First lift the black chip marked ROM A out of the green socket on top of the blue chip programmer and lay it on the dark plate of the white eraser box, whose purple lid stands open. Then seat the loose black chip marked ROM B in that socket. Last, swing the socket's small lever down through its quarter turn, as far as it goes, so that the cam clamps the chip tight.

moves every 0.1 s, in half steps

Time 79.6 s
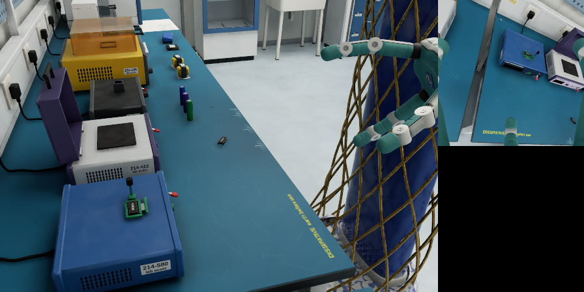C530 R542553360410544495495501600142t500418647i571541647m429541647e598489420

R500498502
hold
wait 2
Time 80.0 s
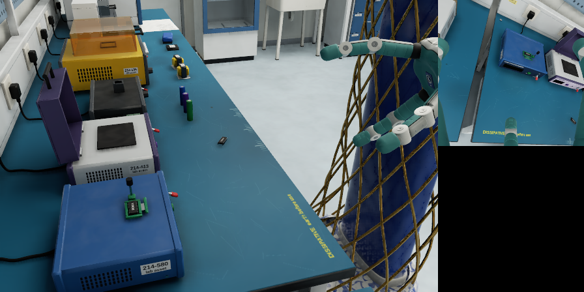C530 R542553360411544495495501600142t500418647i571541647m429541647e598489420

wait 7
Re492514505
Re487520509
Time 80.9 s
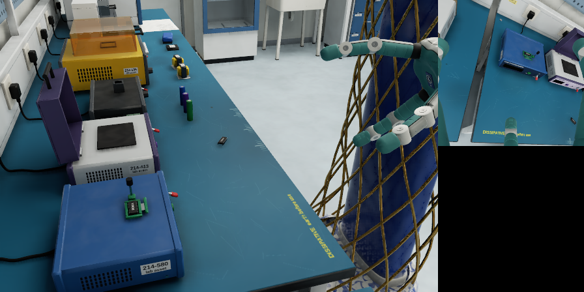C530 R542553360410544495495501600142t500418647i571541647m429541647e598489420

Re483530511
Re485526511
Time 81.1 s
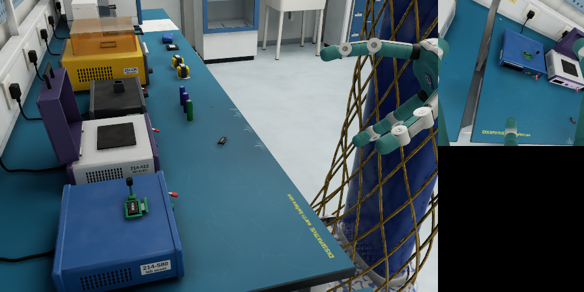C530 R542553360411544495495500600142t500418647i571541647m429541647e596491421

Rt500502500i498499500m502499500e485526511
R500498504490504499500t500512500i490494500m510494500e481538516
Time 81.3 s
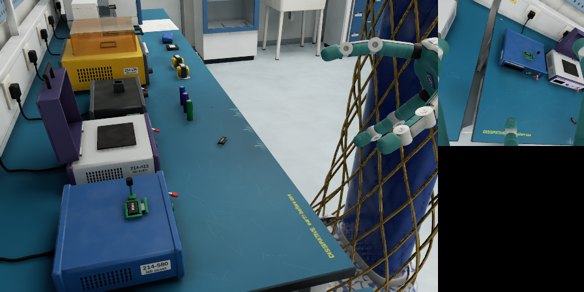C530 R542553360411545495495501600142t500419647i570540647m430540647e595493422

R498494506476510494500i490494500m510494500
R496496506461516489500t500510499i491495499m509495499
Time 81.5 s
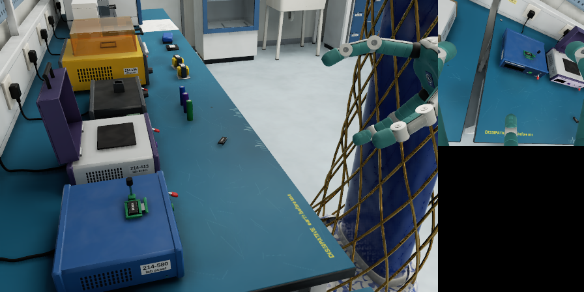C530 R542553360411545495497505600128t500428647i562536647m438536647e593496424

R489490507447522482500t500507499i491495499m509495499
R485490509440524475500t500505500i490495500m510495500
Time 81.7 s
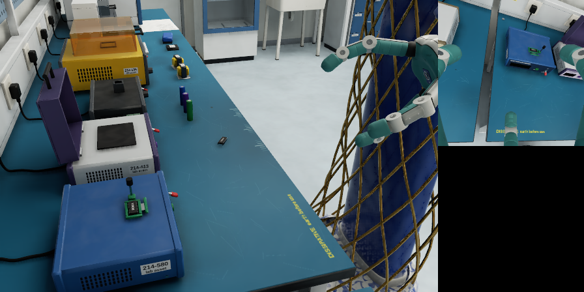C530 R542552360413548493502518598117t500433646i557533647m443533647e590498426

R483494511446522473500t500505500i489494500m511494500
R487496509460516479500t500506500i489494500m511494500
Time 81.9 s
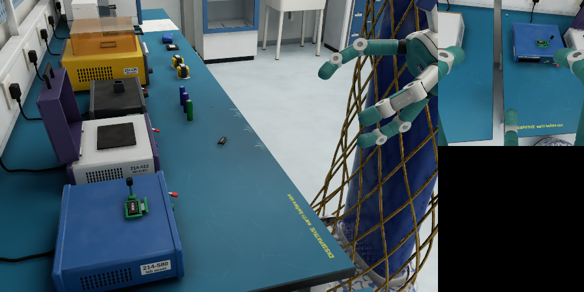C530 R541552361415552491509530595108t500435646i552531647m448531647e585499430

R491496507475510486500t500508500i490494500m510494500
R498496504485506491500t500508500i490494498m510494498
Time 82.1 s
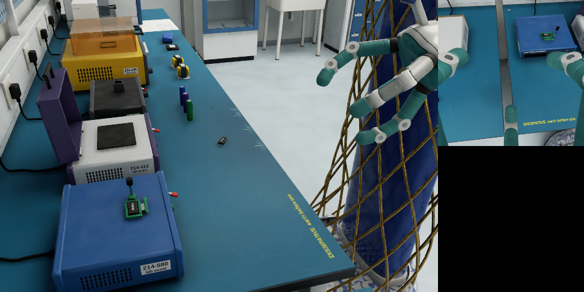C530 R539552361418557489516541590092t500440646i544526647m456526647e583499432

R502496498489504493500t500509500i490494494m510494494
R502496496489504493500t500509500i490494491m510494491e517564515
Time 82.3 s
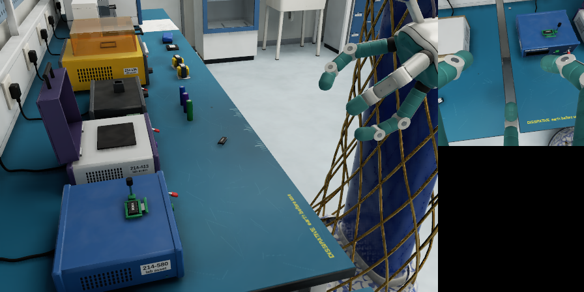C530 R539552361419558488518544588078t500446646i538522644m462522644e581499433

R498498504489506493500t500509500i488493488m512493488e526584520
R493500509491506493500t500512495i489494492m511494492
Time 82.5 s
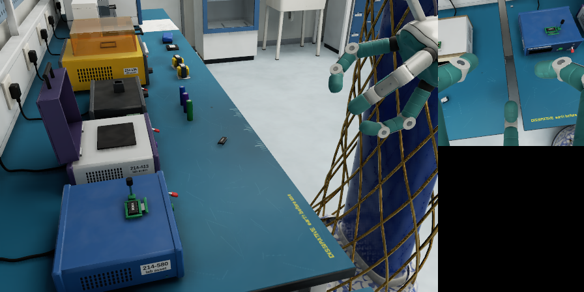C530 R540552360420559486519545587063t500452646i530518637m470518637e582503434

R487500515489508493500t500512491i490494495m510494495
R485500517489510493500t500512489
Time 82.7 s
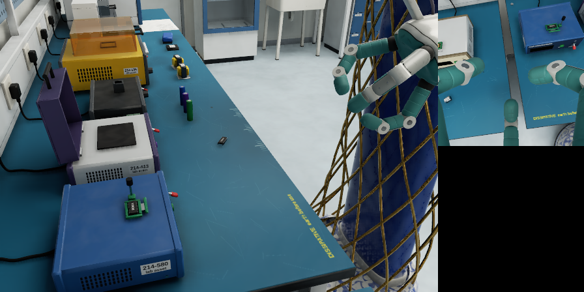C530 R539552361422560486522547585048t500461642i524514633m476514633e584508435

R489498509489508493500t500512491e505524512
R496498504488506495500t500509495i498499500m502499500e507520507
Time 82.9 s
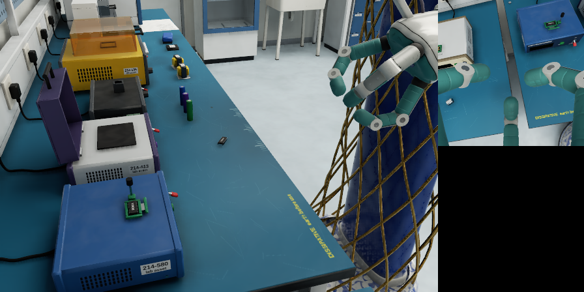C530 R538552362422562486525550583038t500468635i521512632m479512632e584510437

R498500504488504495500t500507497
R498500504489504493500t500505499e507518513
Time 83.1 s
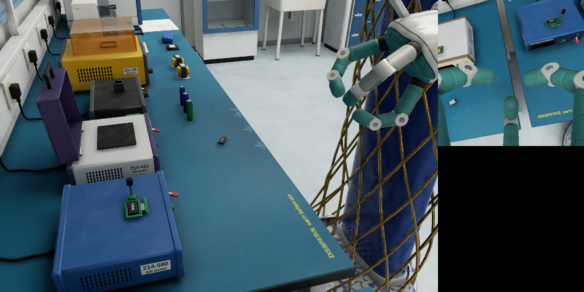C530 R538552362423563486527552581034t500473633i520512633m480512633e585512437

R496496504489504493500t500494502i498499499m502499499
R498496504491506493500t500502498i491495495m509495495e513516509
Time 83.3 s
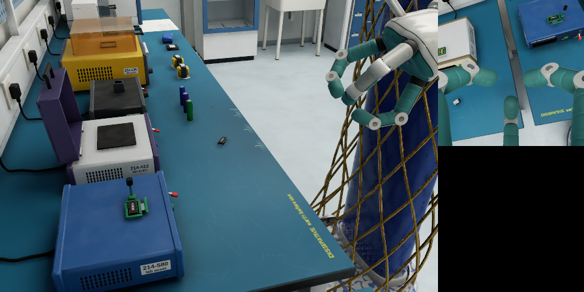C530 R537552362424563485528553580032t500475633i520512633m480512633e585513438

R498498504490506495500t500503499i501500500m499500500
R498500504491506493500t500505499i502501501m498501501
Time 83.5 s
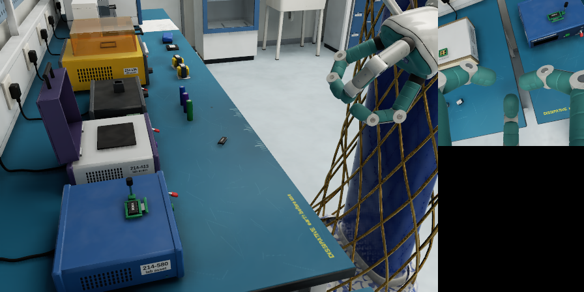C530 R537552362425565484531555577025t500475632i516509630m484509630e586514439

R496498504489506493500e509514509
R496498506489506493500i502501501m498501501
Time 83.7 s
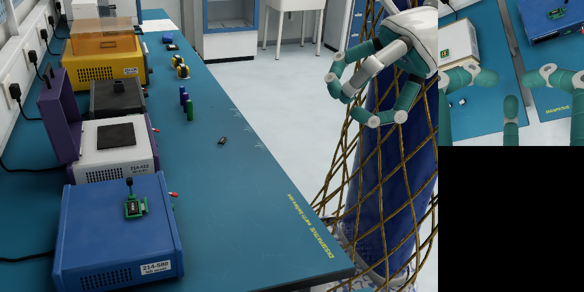C530 R537552362427566483533557575029t500476632i519511632m481511632e586515439

R489496507479512484500
R481496510462522471500
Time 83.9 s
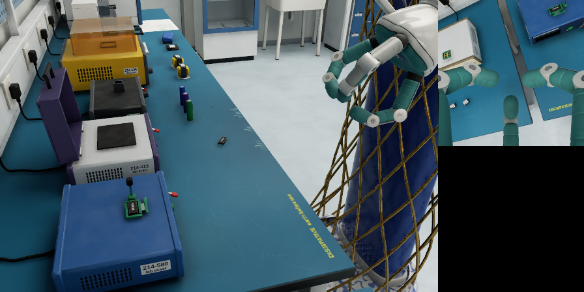C530 R536552362428567482537559572030t500477632i520511632m480511632e587516440

R471496516447532458500
R462496521436544447500
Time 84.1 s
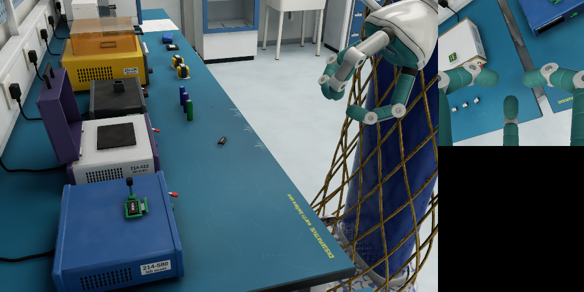C530 R535552363432571480545562565030t500477632i520511632m480511632e587517442

R454494524431554438500
R448500528427564430500
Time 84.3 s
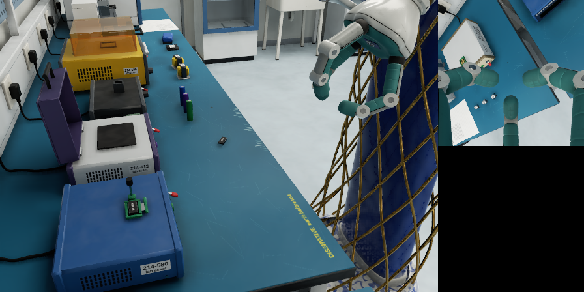C530 R532551364441576474561564547030t500477632i520511632m480511632e587518445

R442500527428572424500
R437502529430578420500
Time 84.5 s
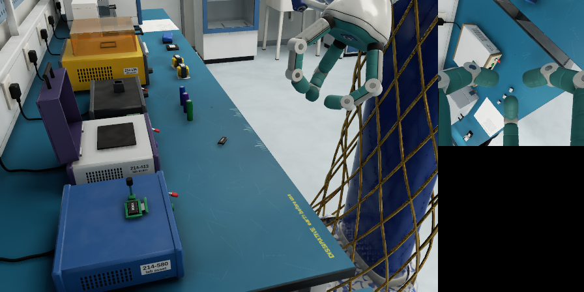C530 R527552367454582466584553515030t500477632i520511632m480511632e584519447

R433500531436584419500
R431502530443590417500
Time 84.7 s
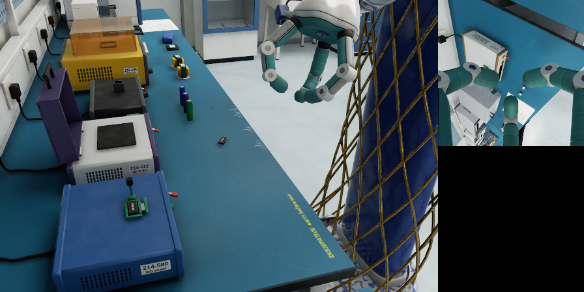C530 R522552369465584459594532487030t500477632i520511632m480511632e579519448

R429504532449596418500
R429510532456602422500
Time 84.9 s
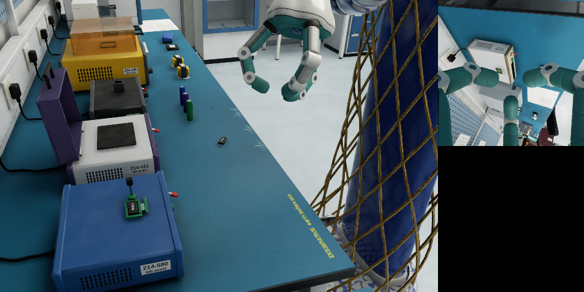C530 R517552371474585454591506460030t500477632i520511632m480511632e573520450

R425510536462608427500
R425512534468610431500
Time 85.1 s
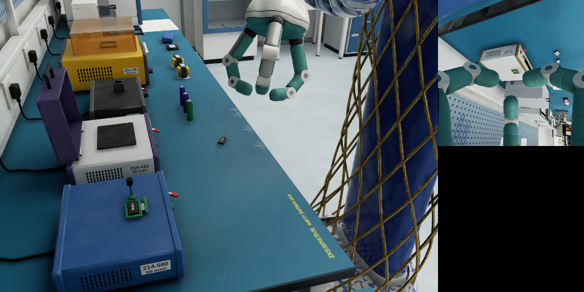C530 R511553374478585452575483436030t500477632i520511632m480511632e568522451

R423512536469614433500
R423514536471618437500
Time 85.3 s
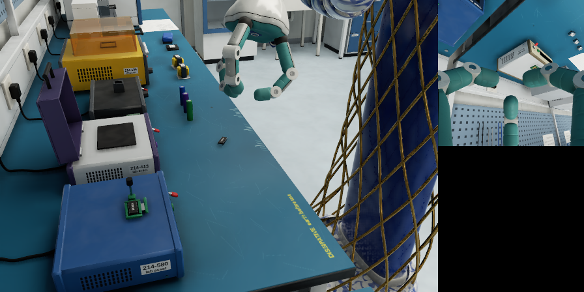C530 R506554376479585451555469422030t500477632i520511632m480511632e563523452

R421516536471620437500
R423518536473620440500
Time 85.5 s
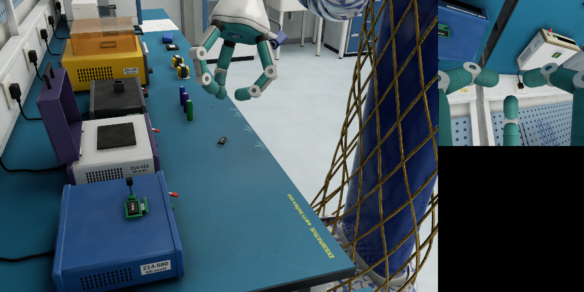C530 R498556379478585452511453412030t500477632i520511632m480511632e559524452

R423522534471618437500
R423524534471618437500
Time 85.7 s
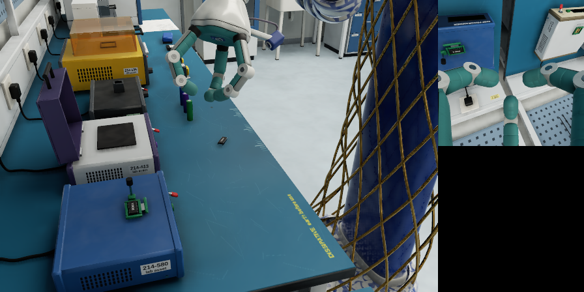C530 R492558382477585453475448419030t500477632i520511632m480511632e555526453

R423528536471618435500
R425530534474616432500
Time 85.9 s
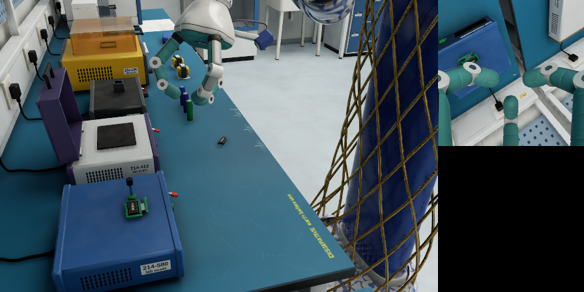C530 R485560384477585453442449437030t500477632i520511632m480511632e549527454

R427534534476612430500
R431536530478610428500
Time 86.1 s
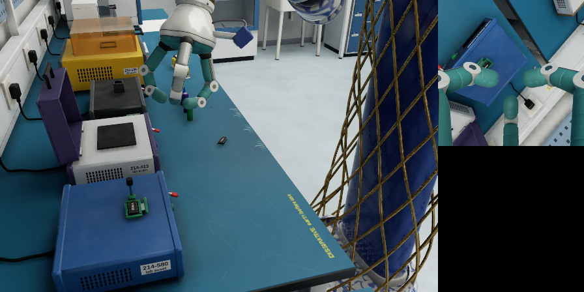C530 R479563387479586454416460463030t500477632i520511632m480511632e543528456

R433540531482606428500
R437544529484606426500
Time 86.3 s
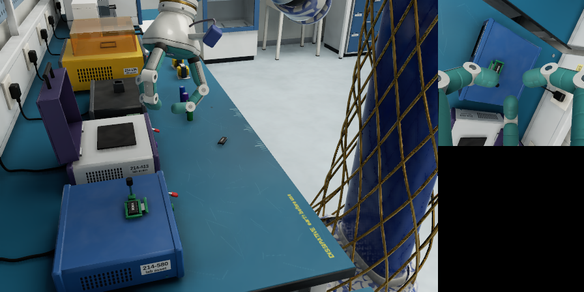C530 R475565389481587455405472484030t500477632i520511632m480511632e535529458

R437548529486604427500
R444554527490602425500
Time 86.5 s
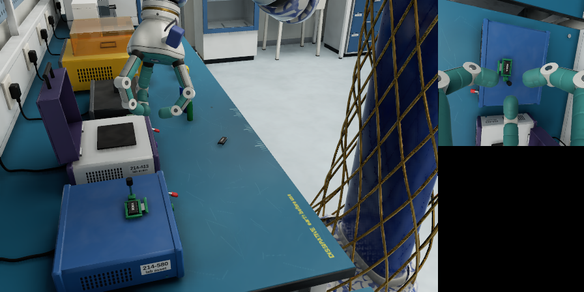C530 R469570391487589456402496521030t500477632i520511632m480511632e526530461

R448562526492600425500
R452570524496600425500
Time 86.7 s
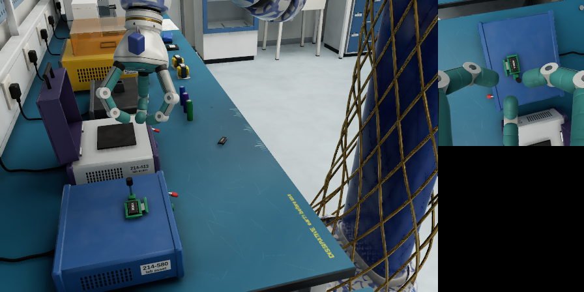C530 R464574393493590457413516547030t500477632i520511632m480511632e516531465

R460578521498596430500
R466582519501590434500
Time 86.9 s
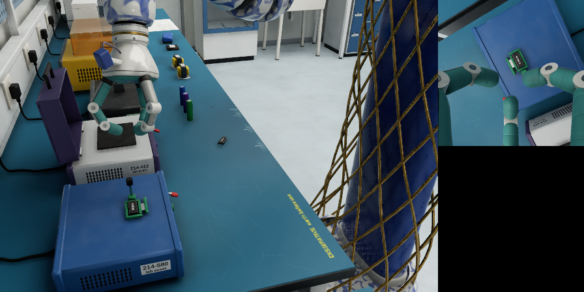C530 R460581395500590457434532568030t500477632i520511632m480511632e508533469

R477580512500576446500e426528546
R485574509501562458500e449528536
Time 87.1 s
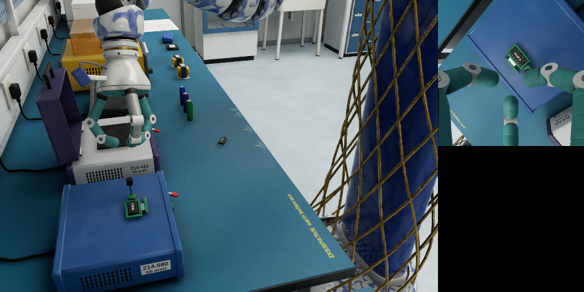C530 R458587396505590457457541581030t500477632i520511632m480511632e501535472

R496554506502540474500e472522520
R502530502501522488500e491514509
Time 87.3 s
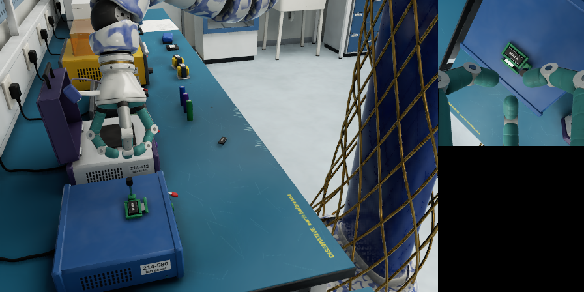C530 R457591397507590457471543585030t500477632i520511632m480511632e498537475

Re500506502
R504500498
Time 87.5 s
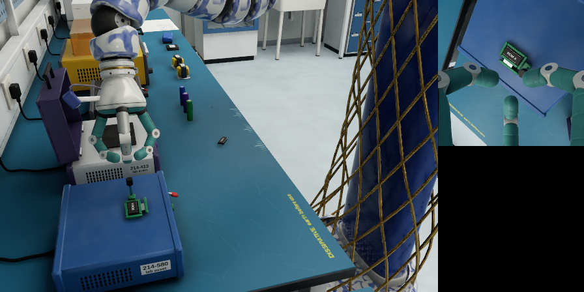C530 R457594397508590457477544587030t500477632i520511632m480511632e498538475

hold
hold
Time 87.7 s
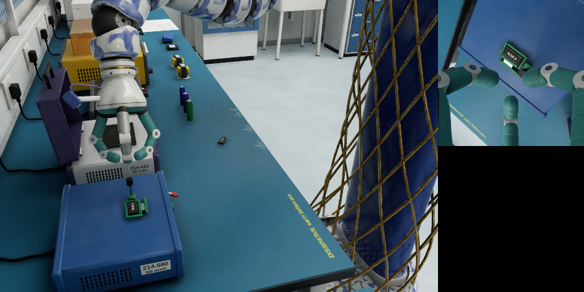C530 R457594397507590457477544587030t500477632i520511632m480511632e498538475

R505510486t500502500i499499500m501499500
R508522475t500504499i495497498m505497498
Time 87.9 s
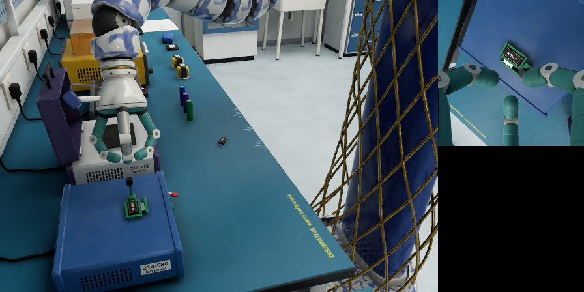C530 R457594397507590457477544587030t500477632i520511632m480511632e498538475

R509538461t500502499i498499499m502499499
R512550457t500504498i495497497m505497497
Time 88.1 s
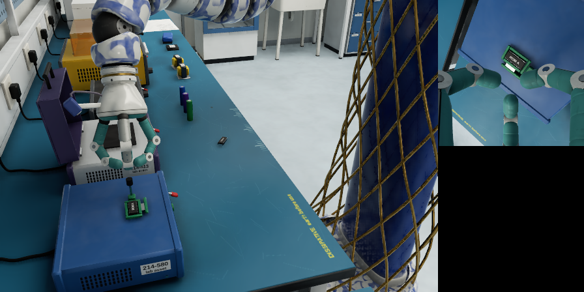C530 R458597394508590457477544587024t500479632i517510631m483510631e496538474

R509560459500502500500t500500501i501501501m499501501
R507562466
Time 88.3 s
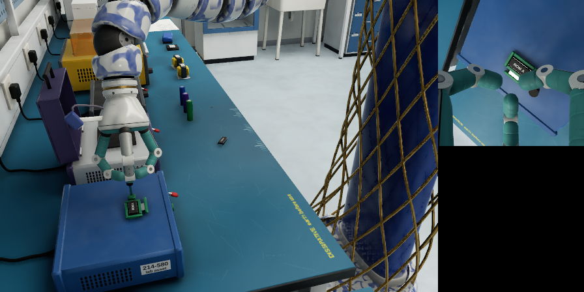C530 R459601390508590457477543587021t500481631i516509630m484509630e494538473

R506558476498502500500
R505544486
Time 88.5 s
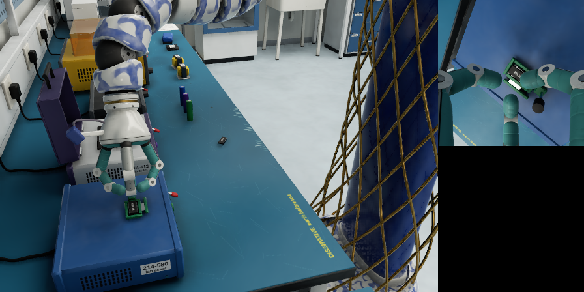C530 R459606388508590457478543587024t500480632i517510632m483510632e492538472

R502530494
R502518498
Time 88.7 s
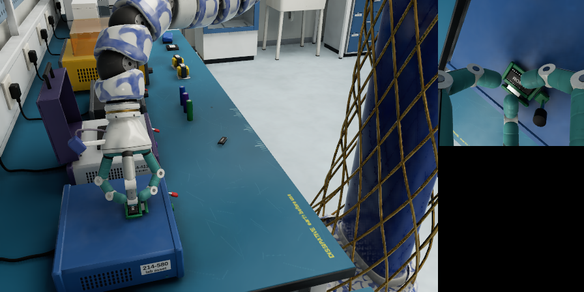C530 R459610387508590457478544587025t500480633i518510632m482510632e492539472

hold
hold
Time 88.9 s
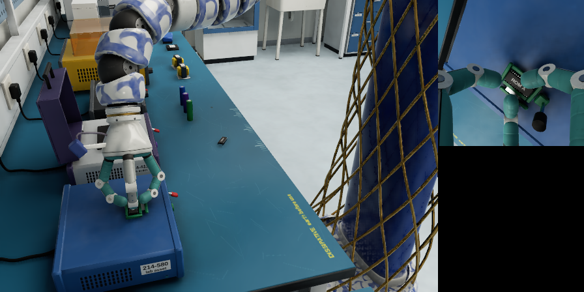C530 R459611387508590457478544587025t500480633i518510632m482510632e492540472

hold
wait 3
R502496500
